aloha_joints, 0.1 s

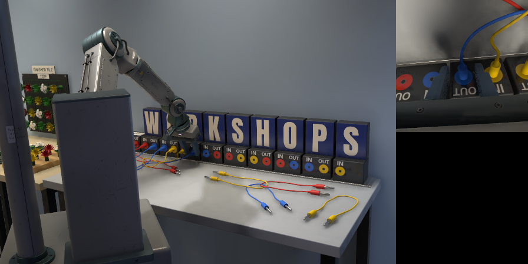R joints 8 45 -36 99 50 21 -24, 578 -366 928, 32 -34 -88, 75 66 1, 38. Torso joints 543. Base. Camera -927 17 1371, 94 -26 -23, -28 -96 -5
[0.135, 0.789, -0.622, 1.723, 0.879, 0.362, -0.421, 0.35, 0.543, 0.000, 0.000, 0.000]

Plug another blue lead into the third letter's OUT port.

[0.132, 0.789, -0.623, 1.723, 0.879, 0.362, -0.419, 0.35, 0.543, 0.000, 0.000, 0.000]
